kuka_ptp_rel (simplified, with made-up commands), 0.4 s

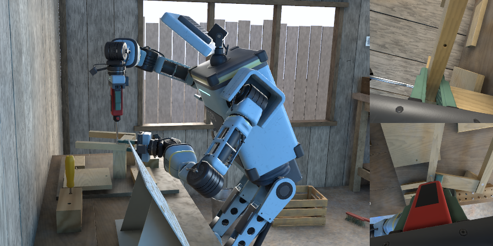R joints 135 0 -90 66 -72 98 -118, 517 43 1104, -1 0 -100, 8 -100 0, 42. L joints 63 28 -78 121 -45 -65 -8, 505 18 943, 95 -31 4, 3 -3 -100, 15. Torso joints 417. Base. Camera 632 1763 1405, -21 -95 -21, -98 21 2

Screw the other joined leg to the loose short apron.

R: PTP_REL {A1 -0.06, A2 -0.05, A3 -0.05, A4 -0.30, A5 -0.07, A6 0.00, A7 -0.26}
R: GRIP(30.2)
L: PTP_REL {A1 -0.56, A2 -0.21, A3 -0.13, A4 -1.31, A5 -1.11, A6 0.77, A7 1.03}
L: GRIP(7.1)
